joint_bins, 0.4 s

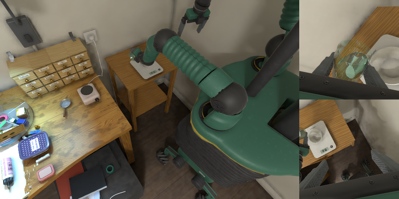R joints -16 10 -2 116 -13 42 46, 480 -137 1044, 25 -10 -96, -39 -92 0, 110. L joints -2 77 13 74 -9 -30 -68, 763 36 807, 83 -26 -50, -56 -37 -74, 64. Torso joints 653. Base. Camera 5 598 1580, 42 -40 -82, -67 -75 2

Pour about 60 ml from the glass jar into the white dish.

128 127 128 128 128 129 128 255 117 129 114 122 125 130 96 125 127 128 128 128
